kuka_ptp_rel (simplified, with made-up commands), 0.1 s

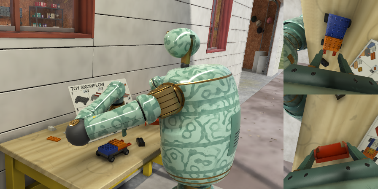R joints 104 71 -103 137 114 -89 -26, 356 -250 69, -8 15 -99, 89 45 0, 95. L joints 73 39 -63 136 122 -123 33, 364 103 106, -3 -21 -98, 99 -16 0, 48. Torso joints 215. Base. Camera -250 1097 590, 44 -86 -25, -88 -47 8

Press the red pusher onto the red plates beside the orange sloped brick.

R: PTP_REL {A1 0.16, A2 -4.95, A3 0.32, A4 0.22, A5 -1.17, A6 1.04, A7 8.30}
R: GRIP(82.9)
L: PTP_REL {A1 -4.94, A2 2.01, A3 3.73, A4 -0.05, A5 -1.84, A6 3.23, A7 -5.70}
L: GRIP(7.6)
